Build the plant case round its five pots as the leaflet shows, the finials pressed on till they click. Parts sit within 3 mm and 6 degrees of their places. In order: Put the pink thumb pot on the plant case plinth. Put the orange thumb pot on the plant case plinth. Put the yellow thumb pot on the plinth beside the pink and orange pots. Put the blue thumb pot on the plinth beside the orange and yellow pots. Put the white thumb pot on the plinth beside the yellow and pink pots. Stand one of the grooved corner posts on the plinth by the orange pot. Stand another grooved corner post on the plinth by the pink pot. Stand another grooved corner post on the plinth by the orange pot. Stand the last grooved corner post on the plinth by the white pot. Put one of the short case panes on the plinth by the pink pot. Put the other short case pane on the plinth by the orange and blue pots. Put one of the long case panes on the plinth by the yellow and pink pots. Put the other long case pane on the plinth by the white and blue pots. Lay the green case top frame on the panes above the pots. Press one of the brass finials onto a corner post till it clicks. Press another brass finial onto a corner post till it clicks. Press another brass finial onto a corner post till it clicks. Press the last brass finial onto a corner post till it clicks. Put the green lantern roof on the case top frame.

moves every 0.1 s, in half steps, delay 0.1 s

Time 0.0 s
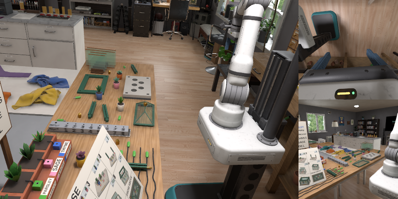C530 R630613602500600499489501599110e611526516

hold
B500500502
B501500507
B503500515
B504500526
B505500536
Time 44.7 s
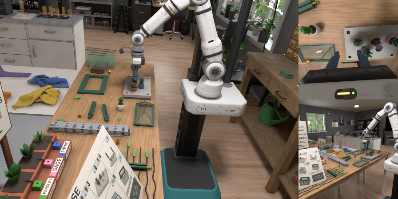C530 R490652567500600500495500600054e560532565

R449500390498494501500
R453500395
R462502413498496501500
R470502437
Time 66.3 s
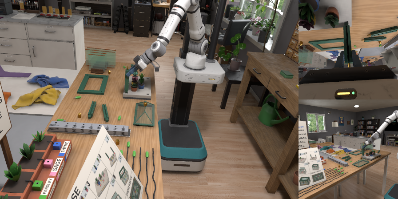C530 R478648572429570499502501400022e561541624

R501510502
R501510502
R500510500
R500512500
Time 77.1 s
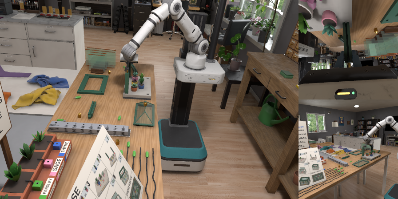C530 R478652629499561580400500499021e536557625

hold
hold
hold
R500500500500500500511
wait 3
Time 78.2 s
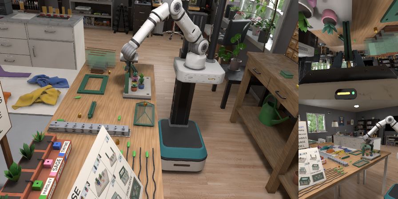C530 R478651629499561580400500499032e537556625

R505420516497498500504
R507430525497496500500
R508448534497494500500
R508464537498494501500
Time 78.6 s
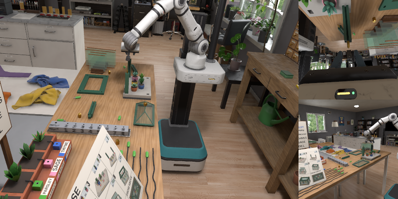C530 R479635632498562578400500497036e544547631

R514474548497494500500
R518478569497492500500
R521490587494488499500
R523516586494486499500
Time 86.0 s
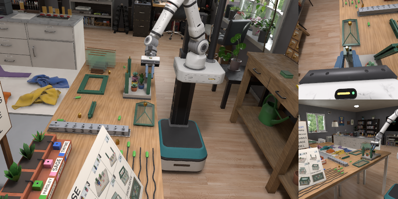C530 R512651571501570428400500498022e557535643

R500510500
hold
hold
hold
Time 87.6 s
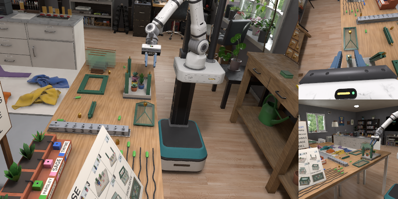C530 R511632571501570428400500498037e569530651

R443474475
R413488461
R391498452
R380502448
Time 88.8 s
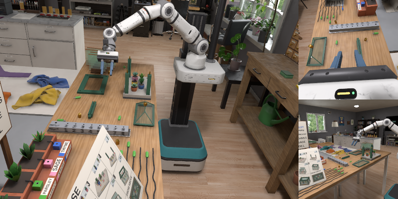C530 R453639546502571430400501497037e527563630

R435604471
R446602476
R462588483
R481572492
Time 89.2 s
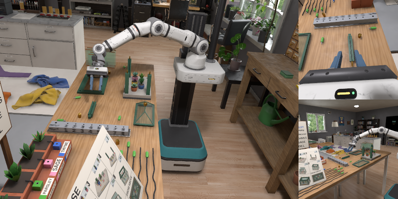C530 R438663539502571429400501497037e514588623

R493544498
R497520500
hold
hold
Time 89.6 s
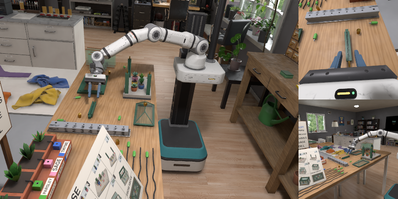C530 R436671538502571429400500498037e511597622

hold
R503518500
R503538500
R501552502500498500500
R500550500
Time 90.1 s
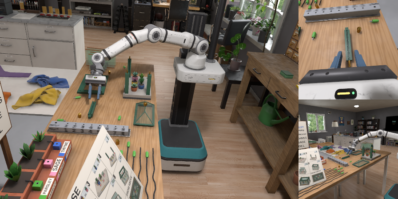C530 R436675538502570429400500498037e511599622

R501536502
R500516500500500500474
hold
hold
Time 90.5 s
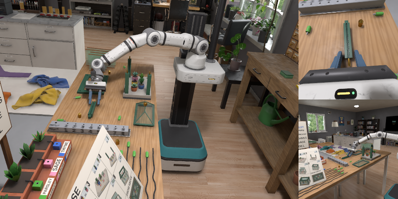C530 R436683538502570429400500497037e510604621

hold
hold
hold
R500496500
R500474500
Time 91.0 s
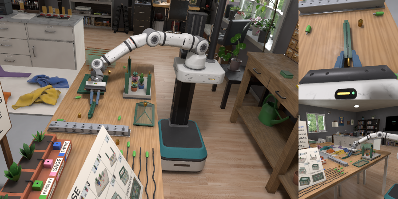C530 R436683538502571429400500497021e510605621

R501448502503502500500
R508420511507506500500
R515404523513514500500
R523394540524524499500
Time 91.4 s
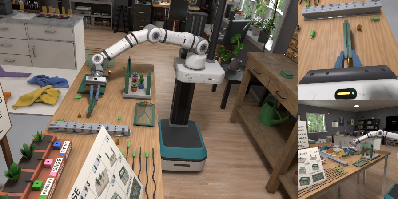C530 R437674539501572431400500499021e512596622

R534394555532532496500
R542394561535536493500
R544394564538538491500
R546396568539538488500
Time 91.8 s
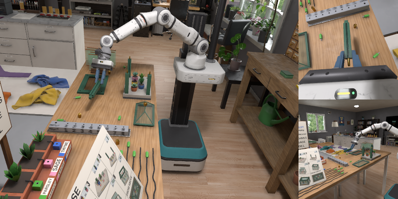C530 R443651550489585448402501520021e524569625

R550402572539540485500
R559412581538542481500
R566424590539544478500
R575442599538542474500
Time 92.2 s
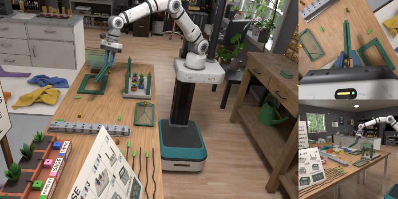C530 R454631565487596476412500548021e537554629

R582456604535542471500
R587472607531542469500
R591484609529540468500
R592494608526540468500
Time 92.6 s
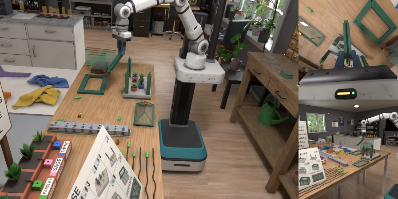C530 R471621586503600502431501572021e545545635

R594496607523540467500
R593498605521538464500
R594496604518538464500
R591498599517538462500
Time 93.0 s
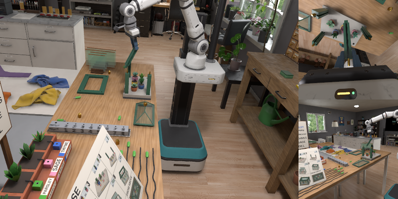C530 R491620609528595514454501589021e552538644

R585504591514536462500
R565530569509536463500
R544556542506534465500
R523580517506530468500
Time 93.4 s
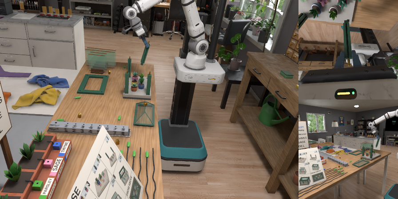C530 R506620626552585512476500597021e554535652

R511590504503524475500
R504580499501514484500
R502560499500506493500
R502532499
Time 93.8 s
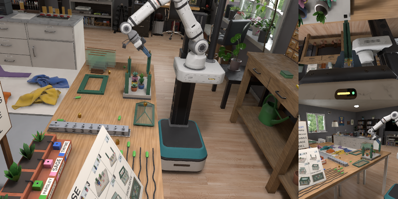C530 R511639629570571502497500600021e541542651

hold
hold
hold
hold
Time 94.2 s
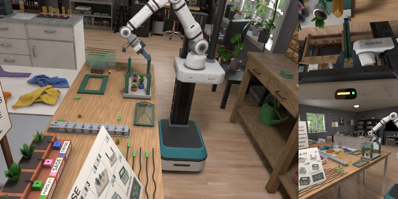C530 R511643629571570501498500600021e539544650

R500502500
R500504500
R500506500
R500508500
R500510500
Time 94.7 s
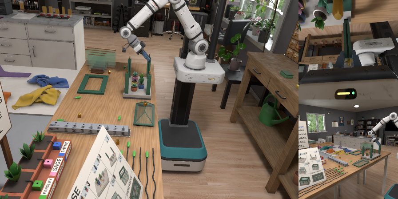C530 R511644629571570502498500600021e538544650

R500510500
R500510500
R500508500
R500508500
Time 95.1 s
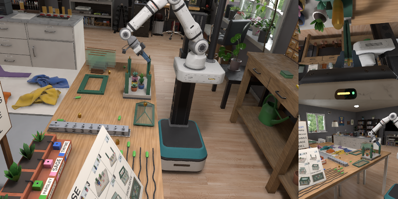C530 R511646629571570502498500600021e537545650

R500510500
R500510500
R500510500
R500510500
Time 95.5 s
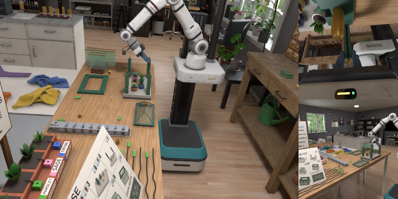C530 R511648629571570502498500600021e536546650

R500510500
hold
hold
R500500500
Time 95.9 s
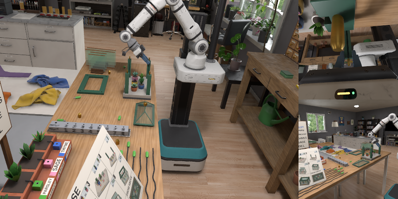C530 R511649629571570502498500600021e536547649

hold
hold
hold
R500500500500500500511
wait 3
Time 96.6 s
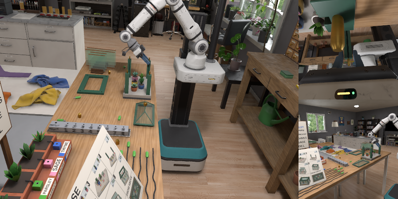C530 R511650629571570502498500600032e536547649

R500490500
R500470500
R497446502500502503500
R488424507501502504500
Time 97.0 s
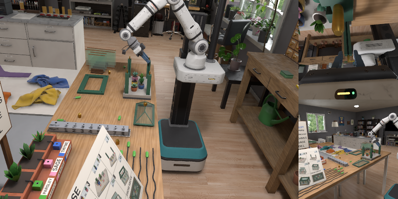C530 R511647629571570502498500600032e537546650

R465418514499502508486
R431434525499502516500
R402454537500502523500
R384468546502502529500
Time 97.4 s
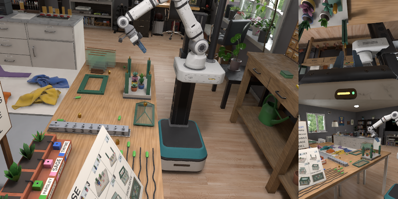C530 R501630633564577500499501600021e542541654

R377476546501504532500
R374486549500504533500
R369494549500502533500
R369502549501502532500
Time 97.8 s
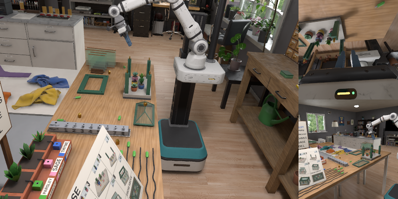C530 R475626643545589499502501600018e536545658

R369508549501504532500
R372516550501504532500
R372526550503504533500
R374536549503504533500
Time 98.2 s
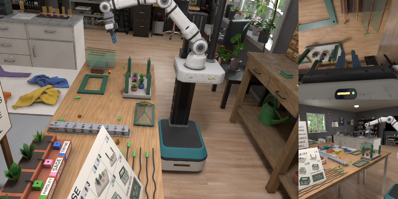C530 R448628653525597499504500600018e526554662

R378546545501502532500
R393552541502502529500
R420556531503502523500
R455556517501502514500
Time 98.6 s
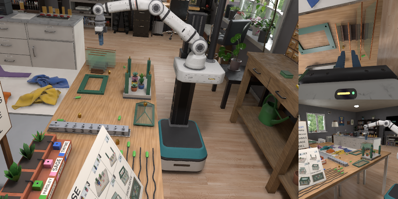C530 R424637662504600500506500600018e515566665

R480548507
R494528502
hold
R500500497
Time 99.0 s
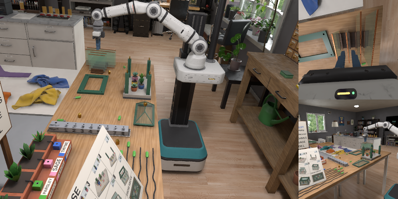C530 R420645664500600500507500600018e511571667

hold
hold
R500522500503498500500
R501546502506498501500
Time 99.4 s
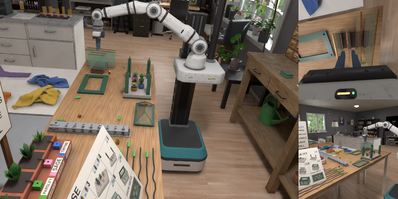C530 R420645664500600500507500600018e511571666

R500562500
R500562500
R500542500
R500518500500500500482
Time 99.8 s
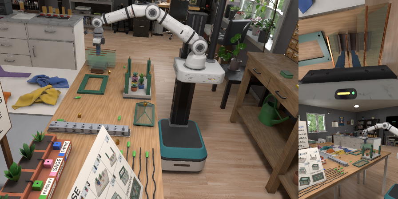C530 R420657664500600502506498600018e510574666

hold
hold
hold
R500500500
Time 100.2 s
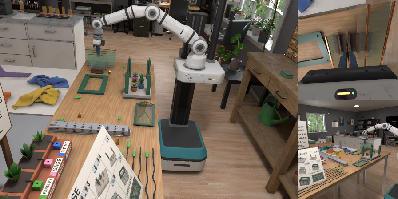C530 R420658664500600502506498600004e509575666

R500500500
R500496500
R500478500
R500452500
R500426500
